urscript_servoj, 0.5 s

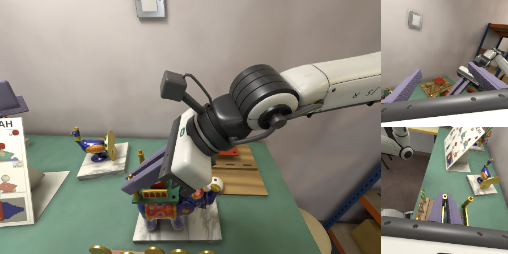R joints 121 44 -104 131 -82 36 19, 367 34 209, 23 71 -67, 95 -30 0, 11. L joints 36 34 21 139 -84 81 26, 378 143 380, 51 -86 -7, -78 -49 38, 128. Torso joints 215. Base. Camera 155 -22 463, 80 -21 -56, -25 -97 0
servoj([2.1043, 0.7664, -1.8070, 2.2940, -1.4387, 0.6210, 0.3301]) # right
rq_move(233) # right
servoj([0.6227, 0.5895, 0.3644, 2.4196, -1.4652, 1.4167, 0.4475]) # left
rq_move(0) # left
set_torso([0.215])
set_base([0.000, 0.000, 0.0000])

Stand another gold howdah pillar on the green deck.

servoj([2.0986, 0.7689, -1.8067, 2.2924, -1.4316, 0.6207, 0.3235]) # right
rq_move(211) # right
servoj([0.6239, 0.5900, 0.3639, 2.4192, -1.4650, 1.4168, 0.4483]) # left
